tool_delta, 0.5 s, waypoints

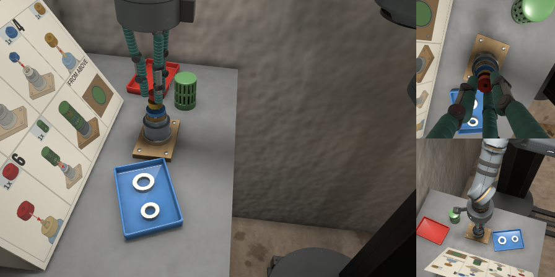R -78 351 479, 0 100 0, 55 0 84, 23. Base. Camera 485, 5 70 71, 100 -7 0

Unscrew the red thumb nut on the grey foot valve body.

R500500500500500501510 B500500500
